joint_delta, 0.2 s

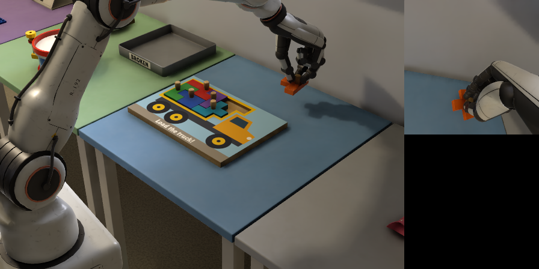R joints -8 33 77 -39 46 32, 813 61 96, 0 -1 -100, 94 -34 1, 5, tips 22 52 176, 34 76 177, 9 80 178, -14 58 83, -30 57 75. Torso joints 328. Base. Camera -196 -945 870, 47 68 -56, 81 -59 -2

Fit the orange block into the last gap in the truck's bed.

R510467551593437382495t500508498i499499499m499493497r500501498l500501498
